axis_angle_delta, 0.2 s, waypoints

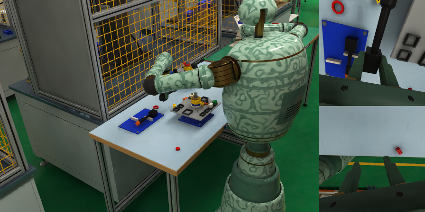R 370 -330 210, 0 0 -100, 48 -88 0, 46. L 491 216 146, 1 6 -100, -97 -24 -3, 28. Base. Camera -819 1202 990, 71 -51 -49, -62 -78 -7

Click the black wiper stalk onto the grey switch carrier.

right position: 0.0 0.0 0.0
left position: -3.0 -6.0 1.6; rotation: -0.96 0.29 0.03 1.4; gripper: 0.0
base: 0.0 0.0 0.0
